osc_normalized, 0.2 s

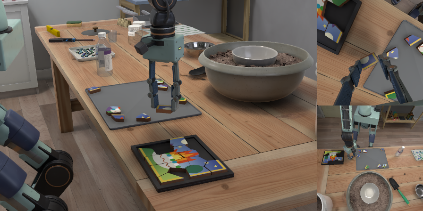R 490 -51 76, 0 0 -100, -83 55 0, 48. Base. Camera 358 -1178 510, 9 93 -37, 99 -11 -3

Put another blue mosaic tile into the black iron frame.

[0.085, -0.185, -0.007, 0.009, 0.007, -0.410, 0.42, 0.000, 0.000, 0.000]
